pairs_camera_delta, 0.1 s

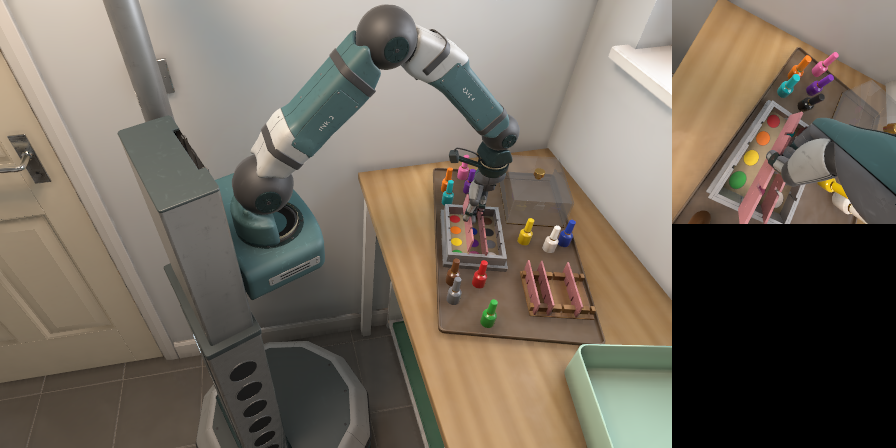R 330 -8 1157, -13 97 18, 28 -14 95, 0, tips 36 54 116, 20 47 121, 5 41 64. Base. Camera 908, -2 -70 -71

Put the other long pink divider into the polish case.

position x=+0 y=+3 z=+3 thumb thumb_x=-10 thumb_y=+0 thumb_z=+1 index index_x=+0 index_y=+2 index_z=+1 middle middle_x=+0 middle_y=+0 middle_z=+0
